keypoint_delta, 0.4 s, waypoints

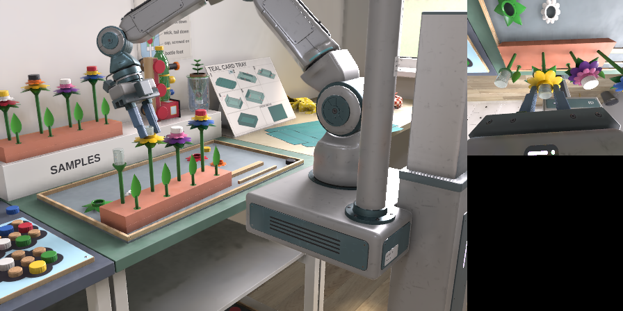R -207 283 1113, 34 91 -23, 58 -1 82, 33. Base. Camera 1267, 0 30 95, 100 1 0

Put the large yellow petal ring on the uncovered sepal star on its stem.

R500500500493500490506500510 B500500500
